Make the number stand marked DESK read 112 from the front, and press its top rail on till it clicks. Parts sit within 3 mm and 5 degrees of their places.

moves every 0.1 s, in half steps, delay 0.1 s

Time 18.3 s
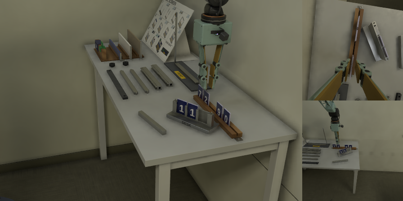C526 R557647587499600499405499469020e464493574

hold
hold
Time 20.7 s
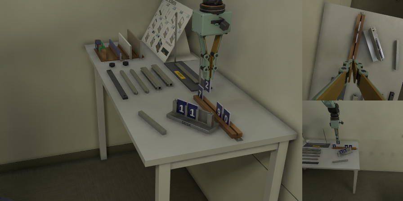C526 R557634585501600500408501460003e459483572

R481488400500462503500
R482500395500462503500
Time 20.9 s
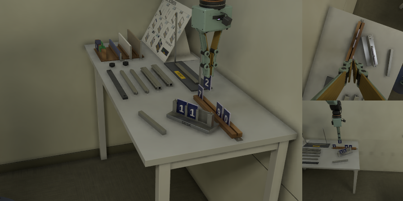C526 R555630576501600500414501448003e457479566

R479504396499466502500
R481506403497472500500
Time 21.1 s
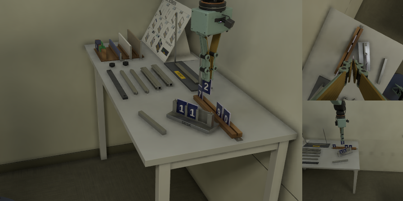C526 R553630565501600501422501437003e457477560

R484512418497480500500
R490520448497488500500
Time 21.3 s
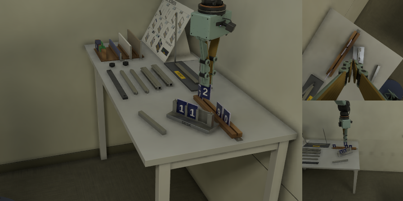C526 R551631554501600501430501429003e456475553

R494524475
R499516494496498502500
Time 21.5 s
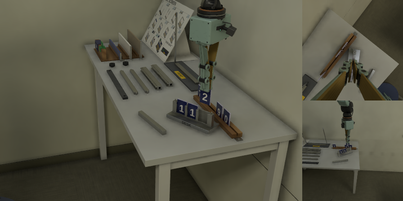C526 R550633548501600501434501425003e456475549

hold
R500500503
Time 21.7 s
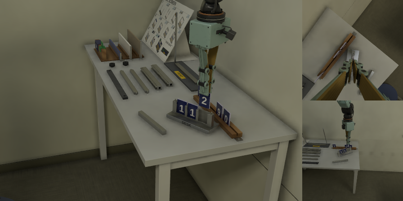C526 R550635547500600500434500425003e457477549

hold
hold
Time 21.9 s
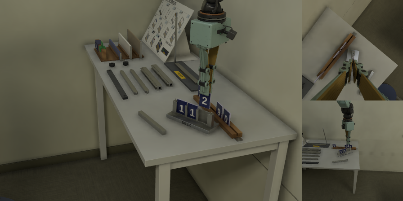C526 R550635547500600500434499425003e457477550

hold
R501508498
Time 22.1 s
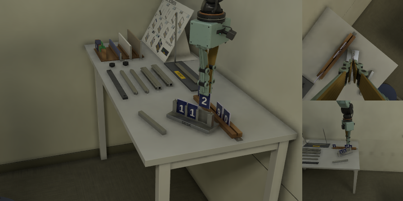C526 R550635547500600500434500425003e457477550

R501516498
R500522500
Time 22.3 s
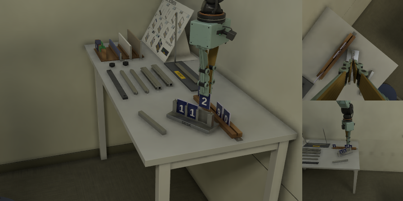C526 R550636547500600500434499425003e457477550

R500522500
R500528500
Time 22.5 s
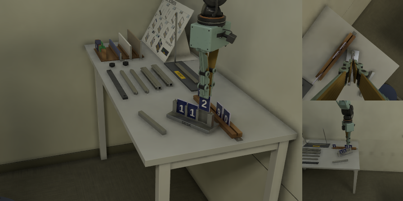C526 R550638547499600500434499425003e458479550

R500536500
R500542500
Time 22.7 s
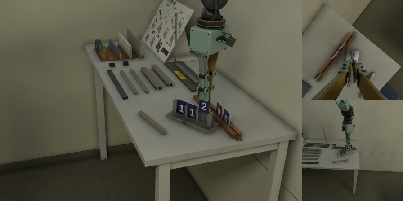C526 R550641547499600500434499425003e459480550

R500542500
R500538500
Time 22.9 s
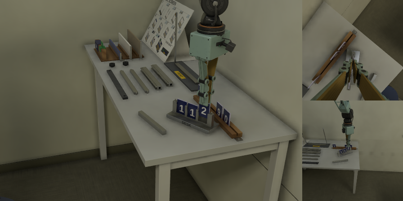C526 R550646547499600500434499425003e460483549

R500530500
R500514500
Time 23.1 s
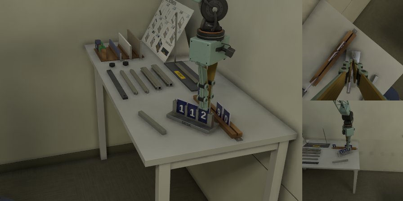C526 R550650547499600500434499425003e462486549

hold
hold
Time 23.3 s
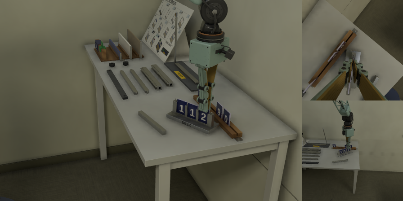C526 R550651547500600500434499425003e462487549

hold
R500500500500500500514
hold
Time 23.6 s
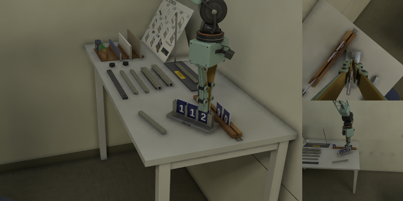C526 R550651547500600500434500425003e462487549

hold
hold
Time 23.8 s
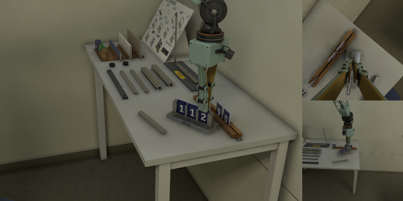C526 R550651547500600500434500425011e462487549

hold
hold
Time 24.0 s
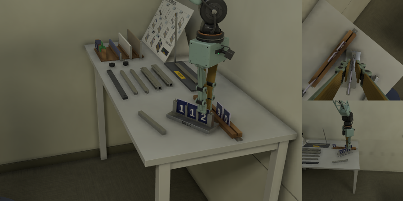C526 R550651547500600500434500425020e462487549

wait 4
R497480500500502500520
R489462501
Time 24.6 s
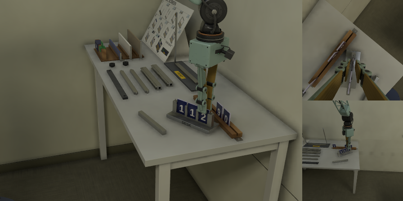C526 R550651547500600500434500425020e462487549

R458454505500504500500
R425468507500510500500
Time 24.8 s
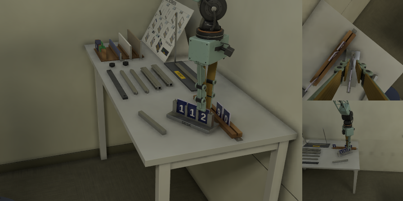C526 R549647547500600500434500425030e461484550

R403482509500516500500
R394492510502518501500
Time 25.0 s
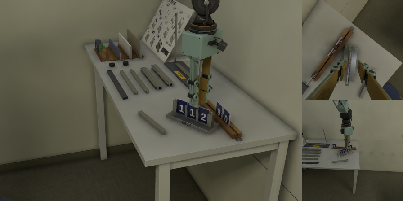C526 R541643548501600500431500427040e456476550

R393500509500520503500
R393504509501522506500
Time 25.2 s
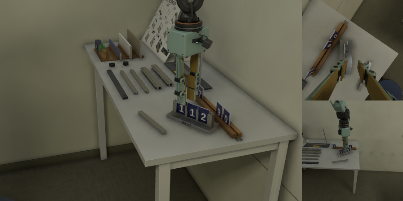C526 R530642549502600500427501432040e452468550

R394516510501520506500
R406532509501518506500
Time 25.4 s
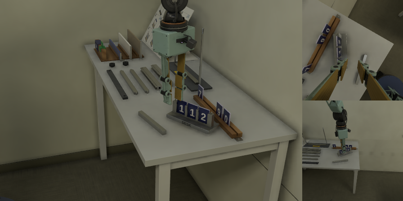C526 R519643550502600500421501438040e448463551

R430554508501516506500
R458564505500512503500
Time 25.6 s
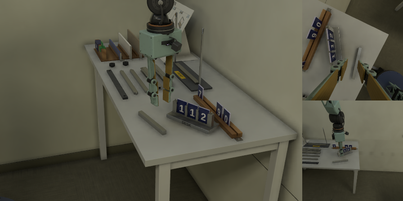C526 R509646551502600500417501444040e446460552

R482560501500506503500
R494538501500502503500
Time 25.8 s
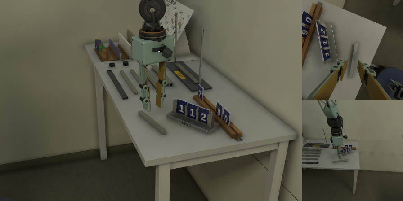C526 R504652551501600500415501448040e448463552

R500516500
R500506500
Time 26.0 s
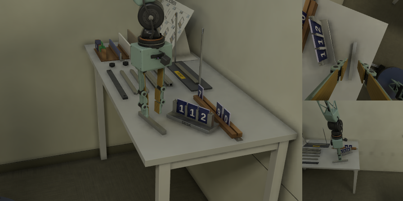C526 R503657551501600500414501448040e450466552

hold
hold
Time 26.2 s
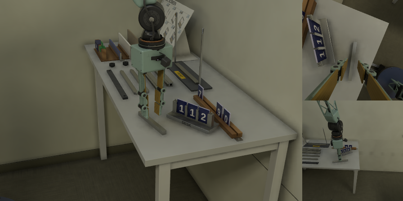C526 R503658551500600500414500448040e451467552

R502512501
R502524501
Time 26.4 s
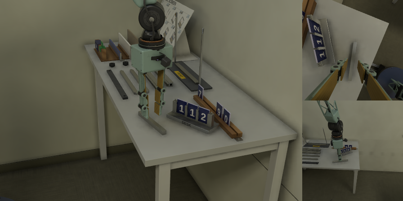C526 R503658551500600500414500448040e451467552

R502534501
R500534500
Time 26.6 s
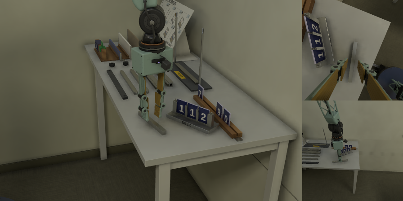C526 R503661551500600500414500448040e452469552

R499528502
R500518500
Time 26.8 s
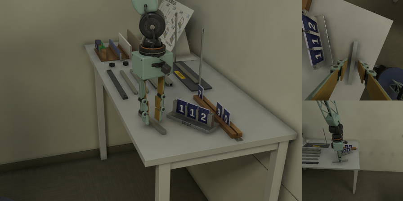C526 R503665551500600500414500448040e454472552

R500506500
hold
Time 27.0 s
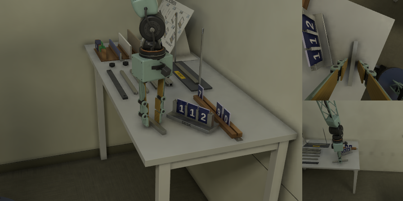C526 R503666551500600500414500448040e455473552

hold
R500500500500500500460
R500500500
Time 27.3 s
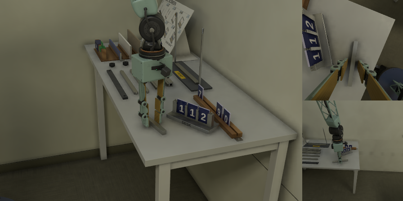C526 R503666551500600500414500448040e455474552

hold
hold
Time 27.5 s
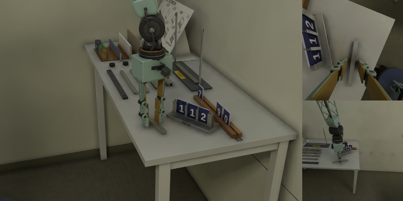C526 R503666551500600500414500448037e455474552

hold
hold
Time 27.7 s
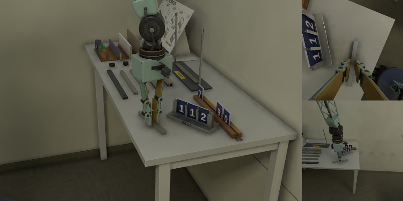C526 R503666551500600500414500448015e455474552

hold
hold
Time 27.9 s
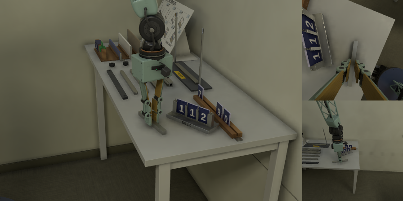C526 R503666551500600500414500448015e455474552

R500480500
R500454500
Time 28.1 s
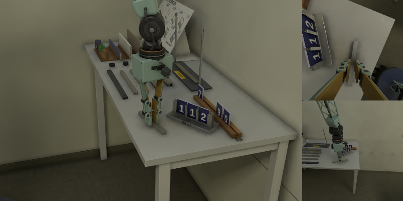C526 R503666551500600500414500448015e455474552

R500422500
R503406500
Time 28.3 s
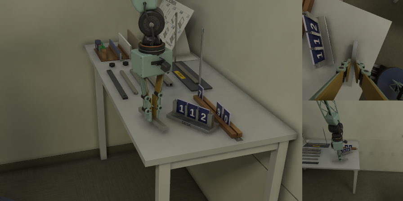C526 R503660551501600500414501448015e453470552

R519404502500496503500
R542418505500490503500
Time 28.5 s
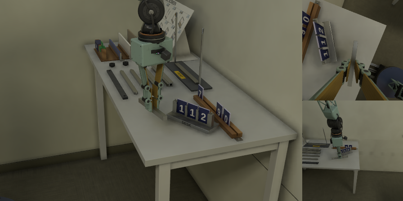C526 R504649551501600500414501448015e448463552

R573452508500482503500
R596484508499476502500
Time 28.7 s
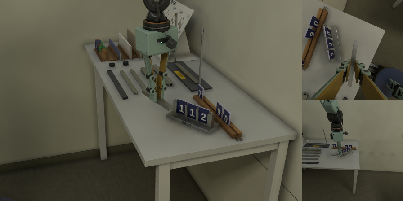C526 R509641552500600500417500444015e444458552

R608502510500472500500
R608504512500472497500
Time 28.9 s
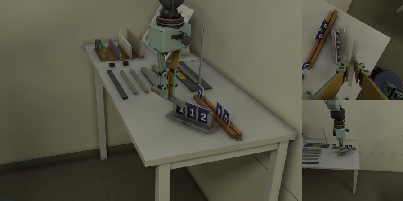C526 R520641553498600500423498437015e447461553

R599508511499476494500
R583518508499482494500
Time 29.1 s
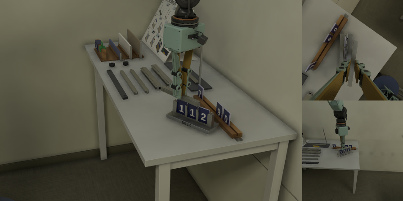C526 R531640554497600500429498429015e451468554

R553524504
R526524503502496494500
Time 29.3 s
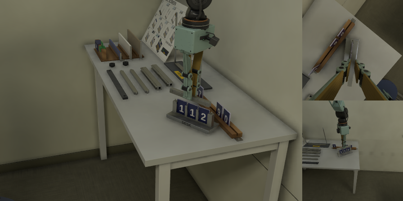C526 R539642555498600499433498425015e455474555

R507518501
R501506498
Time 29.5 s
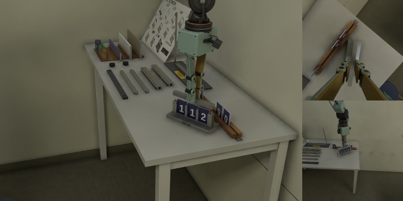C526 R540645555499600500434499425015e457477555

hold
hold
